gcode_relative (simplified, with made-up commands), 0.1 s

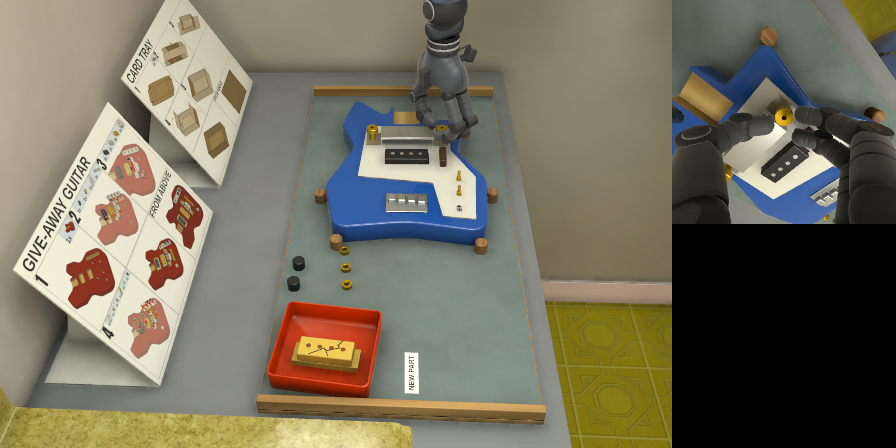R 754 -408 80, -1 0 -100, -83 56 1, 21, tips 0 -23 159, 15 21 160, -15 21 160. Base. Camera 490 762 911, 29 -68 -67, -93 -35 -5

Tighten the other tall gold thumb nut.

G91 G1 X-1.6 Y0.5 Z0.0 A0.0 B0.1 C10.7 S21.1
